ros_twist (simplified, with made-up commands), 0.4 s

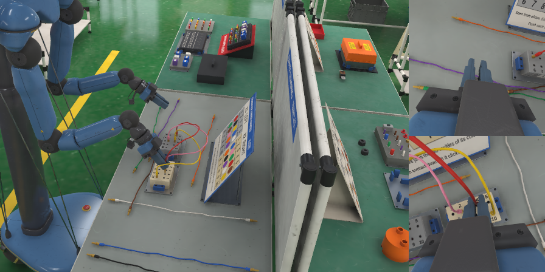R 562 -197 96, 63 -11 -77, -18 -98 0, 9. L 481 249 99, 82 0 -58, 0 -100 0, 12. Base. Camera 805 -1577 1189, -6 83 -56, 99 11 6

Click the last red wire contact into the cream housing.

right_twist: {linear: {x: 0.001, y: -0.002, z: -0.008}, angular: {x: 0.00, y: 0.00, z: 0.00}}
right_gripper: {position: 0.000}
left_twist: {linear: {x: 0.000, y: 0.000, z: 0.000}, angular: {x: 0.00, y: 0.00, z: 0.00}}
left_gripper: {position: 0.012}
cmd_vel: {linear: {x: 0.000, y: 0.000}, angular: {z: 0.000}}
